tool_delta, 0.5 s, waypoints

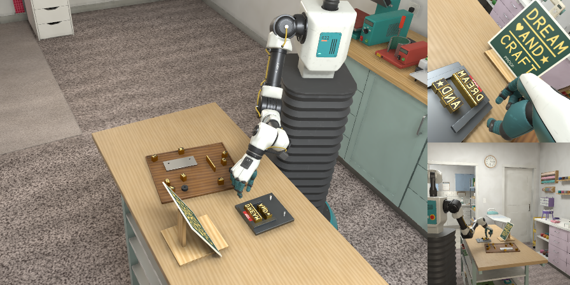R 159 1131 1177, 0 100 0, -66 0 -75, 17, tips 15 24 125, 15 69 126, 6 43 74, -10 40 66, -22 39 60. Base. Camera 1204, 3 61 79, 100 -4 0

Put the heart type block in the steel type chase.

R501501501500500500501t500500500i500500500m500500500r500499500l500500500 B493497483
